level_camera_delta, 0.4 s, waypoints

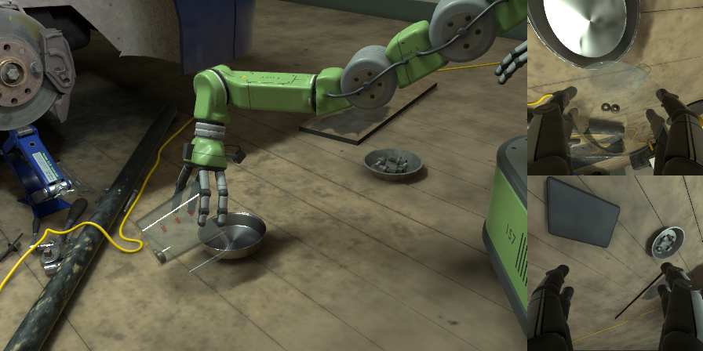R 609 419 1211, -15 95 28, -98 -17 7, 126, tips 18 -74 147, 18 74 147, -18 74 147, -18 -74 147. L -159 567 920, -20 89 -42, 56 -25 -79, 114, tips 18 67 148, 18 -63 149, -18 -65 149, -18 57 152. Camera 698, -2 47 88, 100 5 0

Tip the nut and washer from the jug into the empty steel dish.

R499502500500500500500 L500501500500500500485t499477504i500535503m500528503r500463500
